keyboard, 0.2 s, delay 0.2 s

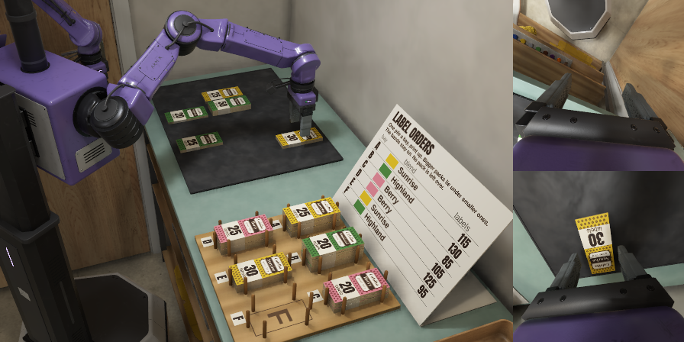R 127 912 1387, 0 100 0, -33 0 94, 69. L -492 896 1523, 0 100 0, -64 0 77, 94. Base. Camera 1831, 0 62 79, 100 0 0

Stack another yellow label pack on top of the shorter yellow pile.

R> f12
